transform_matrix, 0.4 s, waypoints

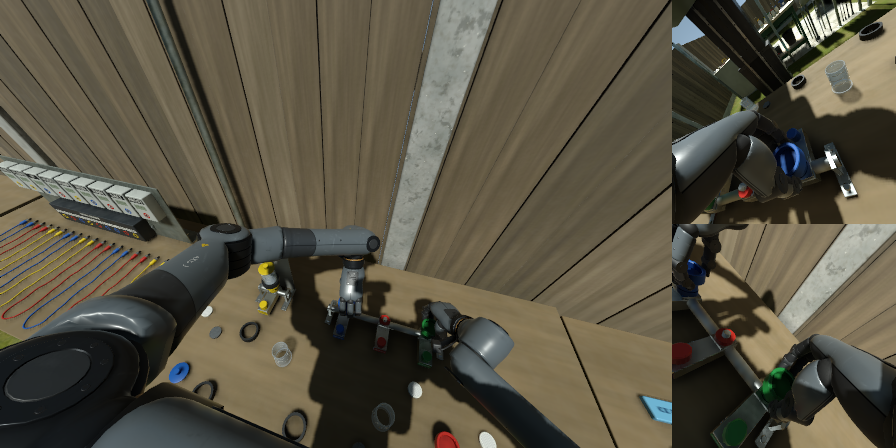R 473 -167 103, -1 2 -100, 95 30 0, 45, tips 16 17 124, 26 79 125, 6 79 125, -15 73 121. L 478 91 99, 1 -2 -100, 97 23 0, 45, tips 18 -16 124, 26 -78 125, 6 -77 124, -15 -72 121. Base. Camera 131 23 775, 70 21 -68, 29 -96 0
right matrix: -0.303 0.953 -0.006 0.473 0.953 0.303 0.016 -0.167 0.017 -0.001 -1.000 0.103; gripper: 0.045; thumb: 0.016 0.017 0.124; index: 0.026 0.079 0.125; middle: 0.006 0.079 0.125; ring: -0.015 0.073 0.121
left matrix: -0.229 0.973 0.005 0.478 0.973 0.229 -0.020 0.091 -0.020 0.001 -1.000 0.099; gripper: 0.045; thumb: 0.018 -0.016 0.124; index: 0.026 -0.078 0.125; middle: 0.006 -0.077 0.124; ring: -0.015 -0.072 0.121
base: 0.000 0.000 0.000

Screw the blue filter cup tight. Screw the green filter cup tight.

right matrix: 0.513 0.858 0.006 0.472 0.858 -0.513 0.003 -0.165 0.006 0.004 -1.000 0.102; gripper: 0.030; thumb: 0.018 0.033 0.121; index: 0.025 0.069 0.124; middle: 0.006 0.072 0.123
left matrix: 0.579 0.816 0.001 0.475 0.815 -0.579 -0.016 0.093 -0.012 0.010 -1.000 0.100; gripper: 0.030; thumb: 0.021 -0.033 0.121; index: 0.026 -0.068 0.123; middle: 0.006 -0.074 0.123
